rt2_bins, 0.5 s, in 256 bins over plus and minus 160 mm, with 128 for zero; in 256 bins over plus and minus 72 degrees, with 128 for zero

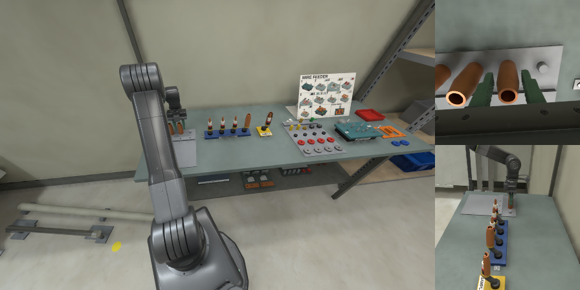R 663 -193 46, 0 0 -100, -36 -93 0, 41. Base. Camera -96 -41 620, 62 -35 -70, -49 -87 0

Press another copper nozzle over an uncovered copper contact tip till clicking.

0 128 128 138 128 128 128 253 128 128 128
